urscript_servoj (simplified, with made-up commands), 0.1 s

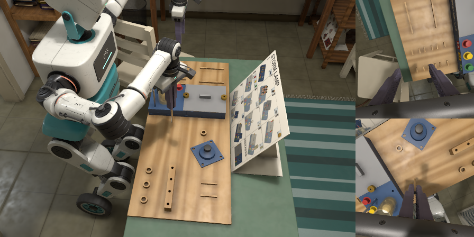R joints 111 29 -89 101 -70 97 -76, 416 -95 182, 0 0 -100, -51 -86 0, 6. L joints 132 69 -110 115 111 -101 45, 371 330 189, 0 0 -100, 0 -100 0, 71. Torso joints 255. Base. Camera 604 -866 1049, -13 63 -77, 98 19 -2
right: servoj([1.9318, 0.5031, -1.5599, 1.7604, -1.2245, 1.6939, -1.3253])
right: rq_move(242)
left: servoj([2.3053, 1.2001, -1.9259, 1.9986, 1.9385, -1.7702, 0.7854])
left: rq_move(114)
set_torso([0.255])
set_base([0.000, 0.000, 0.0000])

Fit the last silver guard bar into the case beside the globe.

right: servoj([1.9217, 0.3508, -1.5584, 1.7070, -1.2262, 1.6517, -1.2330])
right: rq_move(254)
left: servoj([2.3047, 1.2012, -1.9262, 1.9990, 1.9384, -1.7693, 0.7848])
set_base([0.000, 0.000, 0.0002])
